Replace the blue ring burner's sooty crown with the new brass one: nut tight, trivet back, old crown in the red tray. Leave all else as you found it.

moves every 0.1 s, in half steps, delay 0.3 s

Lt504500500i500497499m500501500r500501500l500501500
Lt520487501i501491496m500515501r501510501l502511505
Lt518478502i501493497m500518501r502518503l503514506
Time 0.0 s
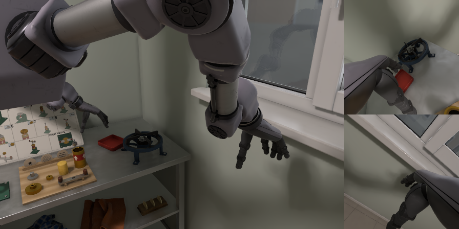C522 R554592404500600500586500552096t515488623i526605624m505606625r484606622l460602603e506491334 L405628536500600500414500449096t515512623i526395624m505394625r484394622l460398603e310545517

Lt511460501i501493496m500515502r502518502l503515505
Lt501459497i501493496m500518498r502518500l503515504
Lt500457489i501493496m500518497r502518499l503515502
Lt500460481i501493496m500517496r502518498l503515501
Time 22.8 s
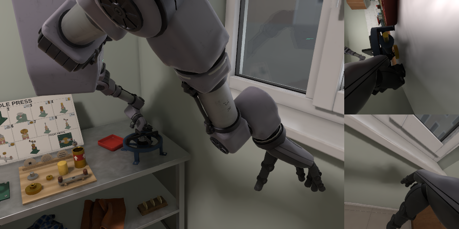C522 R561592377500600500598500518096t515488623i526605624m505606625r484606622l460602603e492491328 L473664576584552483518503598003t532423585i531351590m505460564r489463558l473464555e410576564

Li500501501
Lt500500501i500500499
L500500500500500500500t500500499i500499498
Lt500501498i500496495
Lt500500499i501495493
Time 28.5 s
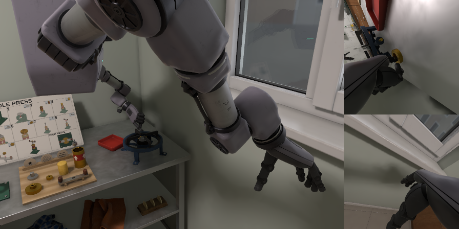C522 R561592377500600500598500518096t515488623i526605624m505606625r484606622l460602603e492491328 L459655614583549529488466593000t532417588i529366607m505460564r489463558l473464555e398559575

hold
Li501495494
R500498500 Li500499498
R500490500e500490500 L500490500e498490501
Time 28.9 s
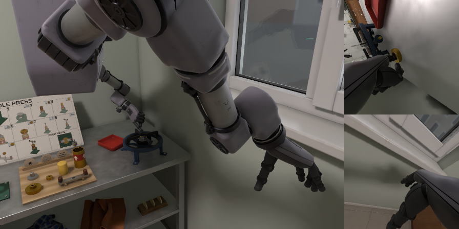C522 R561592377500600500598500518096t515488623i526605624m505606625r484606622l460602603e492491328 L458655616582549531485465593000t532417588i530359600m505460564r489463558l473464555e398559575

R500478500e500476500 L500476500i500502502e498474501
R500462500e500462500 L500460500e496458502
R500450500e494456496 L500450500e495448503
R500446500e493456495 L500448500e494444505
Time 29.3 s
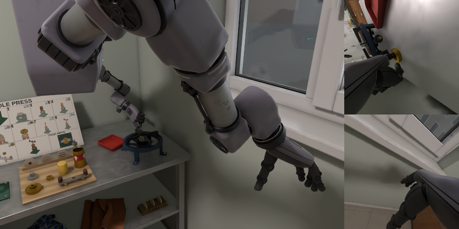C522 R561591377500600500598500518096t515488623i526605624m505606625r484606622l460602603e491490328 L458655615582549531485465593000t532417588i530356596m505460564r489463558l473464555e398558575

R500452500e496458497 L500452500e495450504
R500460500e500460500 L500458500e498458501
R500464500e503462501 L500464500e501464497
R500464500e503460501 L500464500e501464497
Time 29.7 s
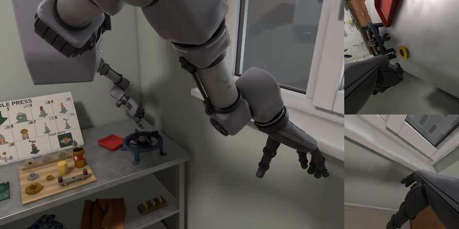C522 R561582377500600500598500518096t515488623i526605624m505606625r484606622l460602603e490482327 L458645615582549531485465593000t532417588i530357597m505460564r489463558l473464555e397548576

R500462500e500460500 L500464500e501462497
R500460500e500458500 L500460500e500460500
R500462500e500460500 L500462500e500460500
R499466498e503462501 L500466500e501466497
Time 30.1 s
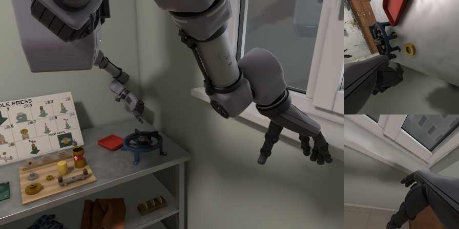C522 R561573377500600500598500518096t515488623i526605624m505606625r484606622l460602603e491474327 L458636616582549531485465593000t532417588i530357597m505460564r489463558l473464555e397540576

R499474498e509464505 L500476500e507476492
R500490500
L502498499
hold
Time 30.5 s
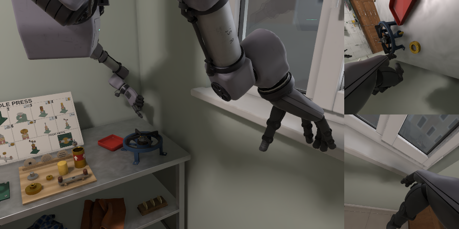C522 R561565377500600500598500518096t515488623i526605624m505606625r484606622l460602603e491466327 L458628616582549531485465593000t532417588i530357597m505460564r489463558l473464555e397532576

hold
hold
B498499500
B489496501
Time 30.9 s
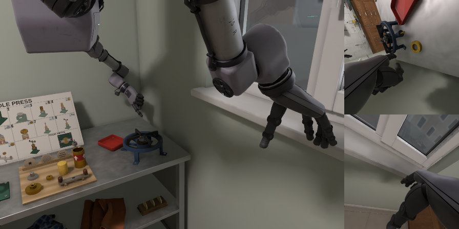C522 R561564377500600500598500518096t515488623i526605624m505606625r484606622l460602603e492463328 L458627615582549531485465593000t532417588i530357597m505460564r489463558l473464555e398531575

B474491502
B459486503
B451483504
B448483504
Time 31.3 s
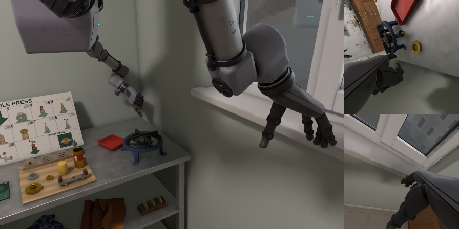C522 R560564376500600500598500518096t515488623i526605624m505606625r484606622l460602603e491463327 L458627615582548531485465593000t532417588i530357597m505460564r489463558l473464555e397531574

B454485504
B465488503
B481493502
hold
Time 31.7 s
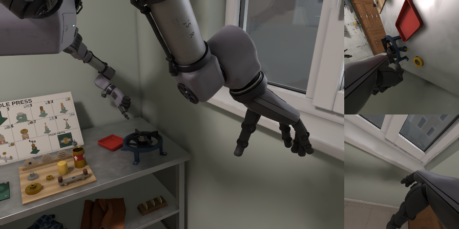C522 R543564368500600500598500519096t515488623i526605624m505606625r484606622l460602603e475463318 L438627605581549532484465593000t532417588i530357597m505460564r489463558l473464555e378531564

hold
hold
hold
hold
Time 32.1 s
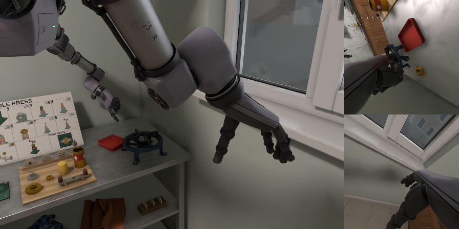C522 R534564363500600500598500520096t515488623i526605624m505606625r484606622l460602603e466463313 L428627600581549533484465592000t532417588i530357597m505460564r489463558l473464555e368531559

Lt500500499
Lt500502501i500502502m500500501
Lt499516520i499510511m500501515r500499501
Lt494548538i498519518m500487544r500499503l500500501
Lt488574535i497527521m500453557r500499504l500499503
Lt485575516i497526516m500442542r500499505l500499504
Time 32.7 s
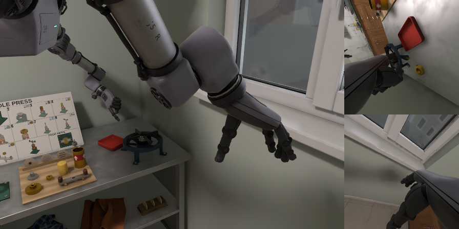C522 R535564363500600500598500520096t515488623i526605624m505606625r484606622l460602603e467463314 L428627600581549533484465592000t532417587i530357598m505460564r489463558l473464555e369531559

Lt489548501i498518510m500453517r500498504l500499504
Lt494526495m500475501r500498504
Lm500487500
Lt499506498
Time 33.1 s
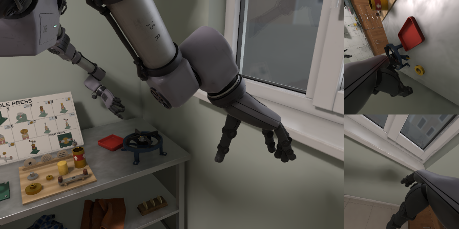C522 R535564363500600500598500520096t515488623i526605624m505606625r484606622l460602603e466463314 L428627600581549533484465592068t521486628i527385620m505421624r489462562l473463557e369531559

hold
Li500499500
hold
hold
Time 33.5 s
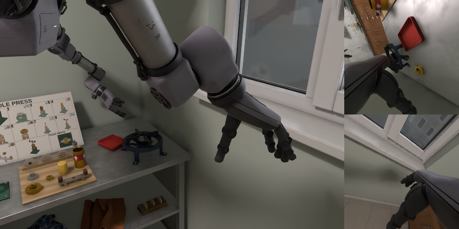C522 R535564363500600500598500520096t515488623i526605624m505606625r484606622l460602603e466463314 L428627600581549533484465592096t515512623i526395625m505394626r489460566l473463560e369531559

L505500497504508503500t500492502i500502501m500502500
L513500494507518506500t500488502i499506501m500506500
L528496489511534510500t500486501i499509501m500509500
L540494481514546516500t500488500i499510500m500510500
L551492472517558518500t500490500m500511500
L552492465518564520500t500490500i499506499m500511500
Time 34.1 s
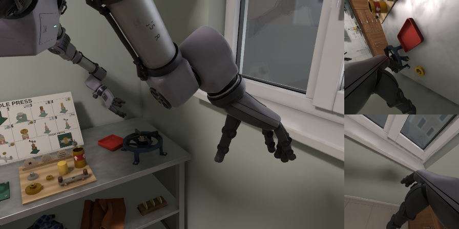C522 R535564363500600500598500520096t515488623i526605624m505606625r484606622l460602603e466463314 L429627600582549529490463592094t515506624i526398625m505397626r489460566l473463560e369531559

L551490458518566520500t500490500i499508500m500511500
L550492455521566521500t500489500i499510500m500511500
L543494451523564520500t500490500i499511500m500511500
L540496448525564519500t500491500i499510500m500511500
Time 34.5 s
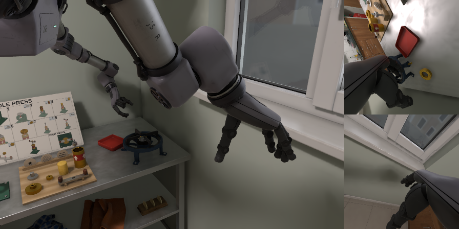C522 R535564363500600500598500520096t515488623i526605624m505606625r484606622l460602603e467463314 L439626593582557502530454583067t515491625i525409626m505410626r489460566l473463560e374532560

L535498448528564518500t500492500i499510500m500511500
L535500446532564516500t500498500i499511500m500506500
L532500445533562513500t500497500i499506500m500505500
L531500444533560513500t500500499i500501499m500502499
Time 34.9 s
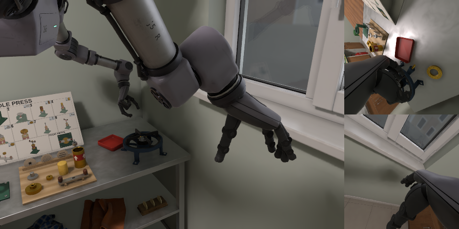C522 R535564364500600500598500520096t515488623i526605624m505606625r484606622l460602603e467463314 L447625582568570477570450551041t515479625i523422626m505424626r489460566l473463560e379538557

L530500442535558513500t500491498i500503499m500505498r500500499l500500499
L528502436534556511500t499499500i500502500m500501500r500500499l500500499
L520502433532554512500t500496500i500502500m500502500
L513502432530550512500t501489497i500506499m500505498r500500497l500499498
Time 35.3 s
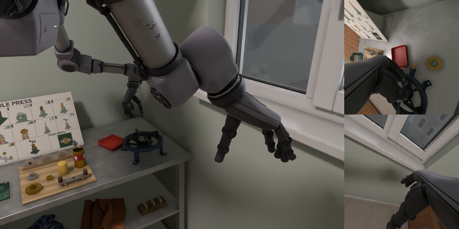C522 R535564364500600500598500520096t515488623i526605624m505606625r484606622l460602603e467463314 L453625571547583468587451503028t516475625i522431625m505432626r489460566l473463560e384551546

L506504433530546512500t500502500i500500501m500499500r500500501l500500501
L502506433529542515500i500499501l500500501
L495510438525538517500r500500502
L496512444524538518500
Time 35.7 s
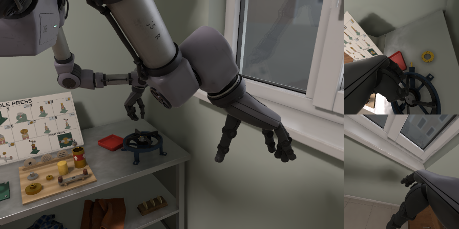C522 R535564363500600500598500520096t515488623i526605624m505606625r484606622l460602603e467463314 L456625559529592474583463459019t515468623i522434625m505436624r489460565l473462558e389564526

L494514454521534517500
L496514462520530515500
L497512470517524512500
L501510478513520509500
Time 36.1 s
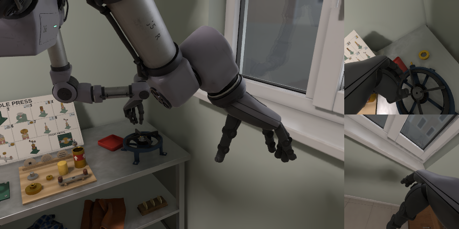C522 R535564363500600500598500520096t515488623i526605624m505606625r484606622l460602603e467463314 L456626547513598487570482431025t515473624i522433626m505433625r489460566l473462559e392571503

L502508486510514507500
L500506491506510504500
hold
hold
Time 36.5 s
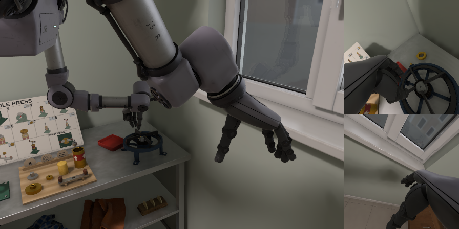C522 R535564363500600500598500520096t515488623i526605624m505606625r484606622l460602603e467463314 L455629541502600497557497418025t515473624i522433626m505433625r489460566l473462559e393572491

hold
L501518502500502500500t500499500m500501500
L501536502
L501544502500504500500
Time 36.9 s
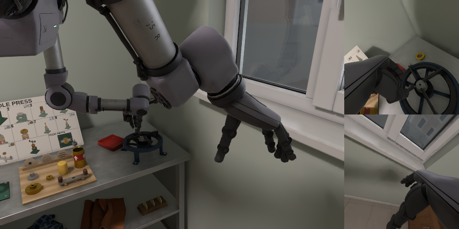C522 R535564363500600500598500520096t515488623i526605624m505606625r484606622l460602603e466463314 L455629540500600500553500415025t515473624i522433626m505433625r489460566l473462559e393572488

L501546502
L498540501
L500530500
L500516500
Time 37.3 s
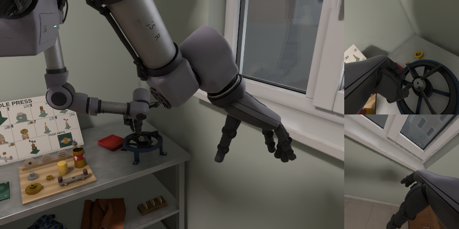C522 R535564363500600500598500520096t515488623i526605624m505606625r484606622l460602603e466463314 L455635540500600500552500415024t515473624i522433626m505434625r489460566l473462559e394572489

hold
hold
hold
Lt500498500i500505499m500503500
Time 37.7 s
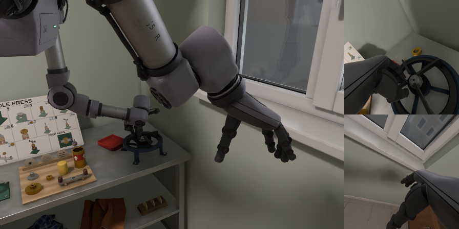C522 R535564363500600500598500520096t515488623i526605624m505606625r484606622l460602603e466463314 L455642540500600500552500414024t515473624i522433626m505434625r489460566l473462559e395572489

Lt500496500i499507499m500504500
Lm500504500
Lt500497500i500504500m500504500
Lt500497500i500503500m500504500
Lt500497500i500504500m500504500
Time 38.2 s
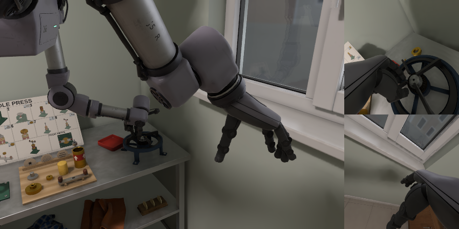C522 R535564363500600500598500520096t515488623i526605624m505606625r484606622l460602603e466463314 L455642540500600500551500414019t515471624i522437625m505436625r489460566l473462559e395572489

Lt500497500i500504500m500505500
Lt500496500i500504500m500505500
Lm500505500
Lt500496500i500499500m500499500
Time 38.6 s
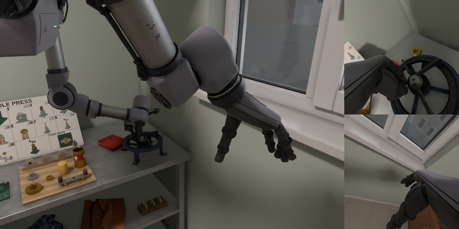C522 R535564363500600500598500520096t515488623i526605624m505606625r484606622l460602603e466463314 L455642540500600500551500414010t515467624i521442625m505441625r489460566l473462559e395572489

Lt500496500
Lt501493498i500505499m500505498r500500499
Lt502479491i499514495m500515494r500500497l500500498
Lt505466481i498522490m500521488
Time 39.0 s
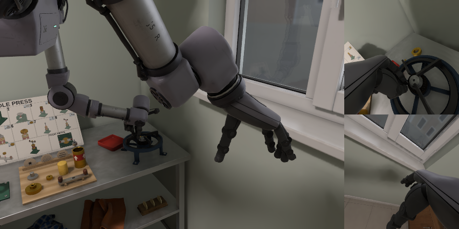C522 R535564364500600500598500520096t515488623i526605624m505606625r484606622l460602603e466463314 L455642541500600500551500414004t515464624i521444625m505445626r489460566l473462559e395572489

Lt506463478i498522489m500521487r500500497l500500497
Lt506462478m500521487r500500497
Ll500500498
Lr500500497l500500498
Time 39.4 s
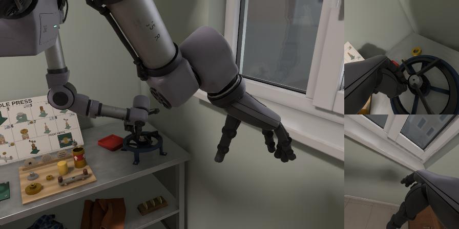C522 R535564364500600500598500520096t515488623i526605624m505606625r484606622l460602603e466463314 L455642541500600500551500414000t515461624i521446625m505446625r489460564l473462558e395572489

L500492500l500500498
L500480500r500499497l500499498
L501464502
L500450504i498522489r500499498l500499498
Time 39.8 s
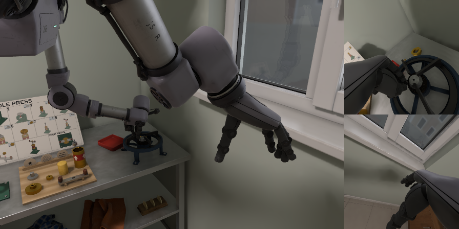C522 R535564363500600500598500520096t515488623i526605624m505606625r484606622l460602603e466463314 L455642540500600500551500414000t515461624i521446625m505446625r489460560l473462555e395572489

L487446524
L468456555
L451470580m500520489r500499499l500499499
L446480592
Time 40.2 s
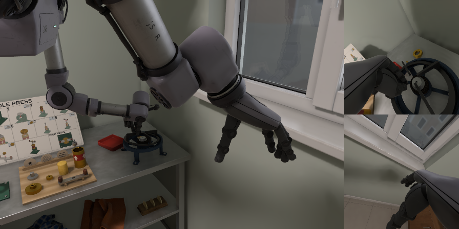C522 R535564363500600500598500520096t515488623i526605624m505606625r484606622l460602603e466463314 L455636541500600500551500414000t515461624i521446625m505447625r488459557l473461553e393572489

L443488595
L440492599500498500500
L441496596
L443496595
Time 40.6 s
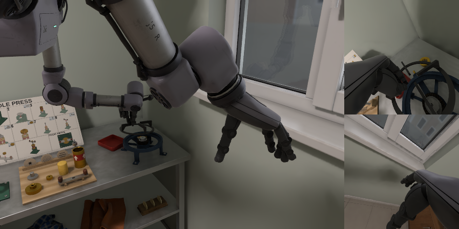C522 R535564363500600500598500520096t515488623i526605624m505606625r484606622l460602603e466463314 L446629555500600500551500414000t515461624i521446625m505447625r488458556l472460551e384571502

L441496596
L441496596
L441500596502498499500
L443506595
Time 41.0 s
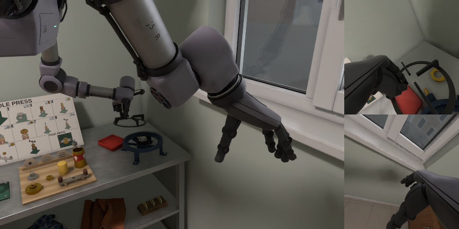C522 R535564363500600500598500520096t515488623i526605624m505606625r484606622l460602603e466463314 L434629575500600499552500415000t515461624i521446625m505447625r488458556l472460551e373563522

L444516592
L445530590
L452548577
L466568555502498499500
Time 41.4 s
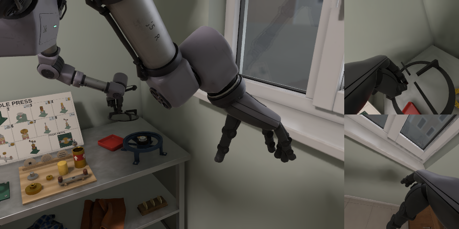C522 R535564363500600500598500520096t515488623i526605624m505606625r484606622l460602603e466463314 L422629595500600500553500415000t515461624i521446625m505447625r488458556l472460551e367552538

L478574534
L491562513
L499544503
L503536496
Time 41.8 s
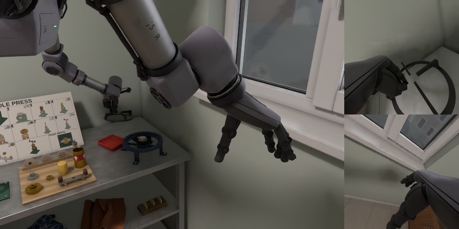C522 R535564363500600500598500520096t515488623i526605624m505606625r484606622l460602603e466463314 L412639611500600499554499416000t515461624i521446625m505447625r488458556l472460551e372552541

L503534496
L502530499
L501526502
L501524502
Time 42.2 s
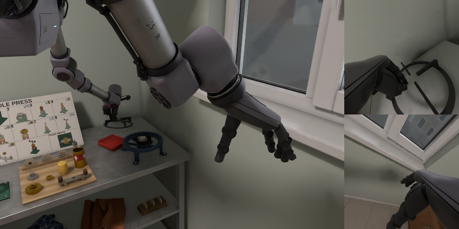C522 R535564363500600500598500520096t515488623i526605624m505606625r484606622l460602603e467463314 L411650613500600500554500416000t515461624i521446625m505448625r488458556l472460551e382557537

L502520499
hold
L500502500500500500500
L499502498
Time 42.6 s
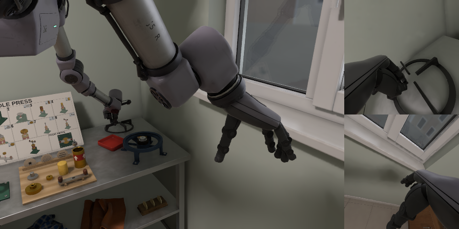C522 R535564363500600500598500520096t515488623i526605624m505606625r484606622l460602603e467463314 L411657613500600500554500416000t515461624i521446625m505447626r488458556l472460551e390559535

hold
L500498500
hold
hold
hold
